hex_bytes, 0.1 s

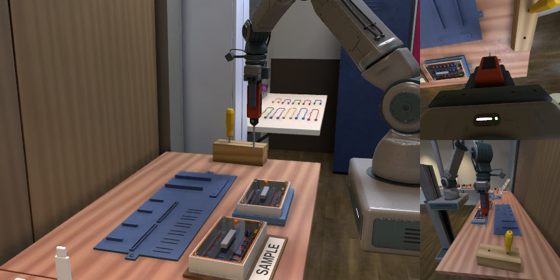R 143 227 1433, 0 100 -1, 32 1 95, 42. Base. Camera 470, 0 24 97, 100 0 0

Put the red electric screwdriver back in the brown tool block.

85B91F7F67E6811824B86800800800
